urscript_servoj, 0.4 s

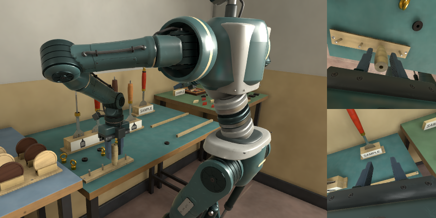R joints 32 78 -61 129 0 -54 87, 474 -331 208, 87 -7 -49, -9 -100 0, 42. L joints 82 64 -124 124 61 -60 -110, 304 267 59, 0 0 -100, 0 -100 0, 42. Torso joints 423. Base. Camera -373 782 502, 62 -72 -30, -75 -66 4
servoj([0.5590, 1.3689, -1.0646, 2.2554, -0.0026, -0.9364, 1.5210]) # right
rq_move(157) # right
servoj([1.4331, 1.1113, -2.1580, 2.1726, 1.0629, -1.0445, -1.9200]) # left
rq_move(157) # left
set_torso([0.423])
set_base([0.000, 0.000, 0.0000])

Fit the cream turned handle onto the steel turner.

servoj([1.4341, 1.1110, -2.1573, 2.1734, 1.0640, -1.0459, -1.9195]) # left
rq_move(249) # left
set_base([0.000, 0.000, 0.0001])
